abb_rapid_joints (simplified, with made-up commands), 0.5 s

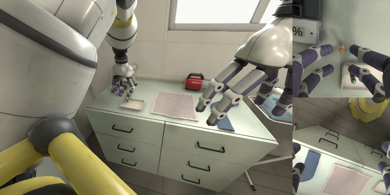R joints 123 20 -86 97 -57 101 127, 535 -50 1122, 0 0 -100, -70 72 0, 202, tips 29 -117 235, 29 116 235, -29 116 235, -29 -116 235. L joints 140 -12 138 100 -141 -60 61, 645 591 898, -1 0 -100, 38 -92 0, 40, tips 29 33 235, 29 -33 234, -29 -32 234, -29 32 234. Torso joints 466. Camera 147 50 1348, 68 46 -57, 57 -82 0
T_ROB_R: MoveAbsJ [123.4,20.4,-85.8,97.1,-57.0,100.7,126.9], v10, fine, tool0;
T_ROB_R: g_MoveTo 201.7;
T_ROB_R: Set_thumb [29.5,-116.6,234.6];
T_ROB_R: Set_index [29.5,116.4,234.7];
T_ROB_R: Set_middle [-29.5,116.4,234.7];
T_ROB_R: Set_ring [-29.5,-116.4,234.7];
T_ROB_L: MoveAbsJ [140.3,-11.6,138.3,100.4,-140.8,-59.7,60.5], v10, fine, tool0;
T_ROB_L: g_MoveTo 40.2;
T_ROB_L: Set_thumb [29.3,33.0,234.8];
T_ROB_L: Set_index [29.5,-32.9,234.1];
T_ROB_L: Set_middle [-29.5,-32.2,234.1];
T_ROB_L: Set_ring [-29.5,32.2,234.1];
Set_torso [466.1];

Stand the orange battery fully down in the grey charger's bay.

T_ROB_R: Set_index [29.5,116.3,234.7];
T_ROB_R: Set_middle [-29.5,116.3,234.7];
T_ROB_R: Set_ring [-29.5,-116.3,234.7];
T_ROB_L: g_MoveTo 21.6;
T_ROB_L: Set_thumb [29.3,22.2,234.7];
T_ROB_L: Set_index [29.5,-23.9,234.9];
T_ROB_L: Set_middle [-29.5,-23.3,234.9];
T_ROB_L: Set_ring [-29.5,23.2,234.9];
